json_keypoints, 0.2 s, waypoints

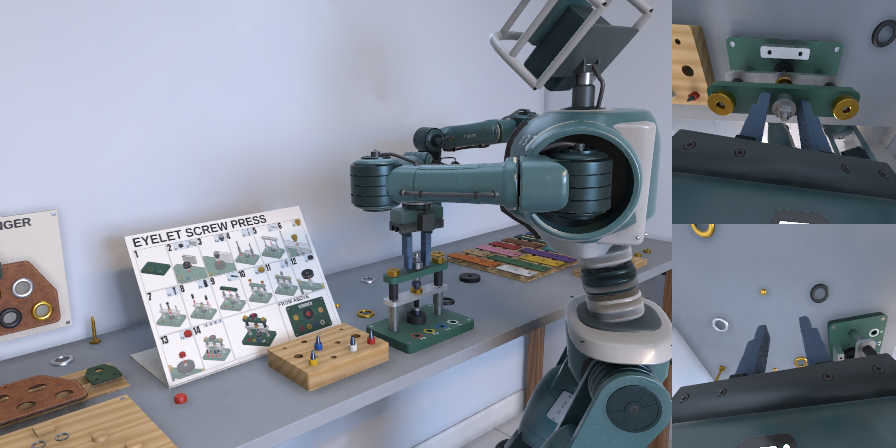R 351 -340 194, -1 -1 -100, -83 55 0, 37. L 342 -85 160, 0 0 -100, -71 -70 0, 34. Base. Camera 134 1192 540, 28 -93 -22, -96 -29 -3
{"right": {"points": [352.3, -338.9, 313.8, 374.9, -355.4, 193.7, 327.8, -324.3, 193.8]}, "left": {"points": [341.7, -84.8, 280.0, 322.7, -103.8, 160.0, 361.2, -66.1, 160.0]}, "base": [0.0, 0.0, 0.000]}

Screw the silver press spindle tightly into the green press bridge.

{"right": {"points": [350.9, -340.4, 313.7, 374.5, -356.1, 193.8, 327.4, -325.0, 193.7]}, "left": {"points": [341.7, -85.2, 280.2, 333.2, -111.1, 160.2, 350.6, -59.2, 160.2]}, "base": [-0.1, -0.1, 0.000]}
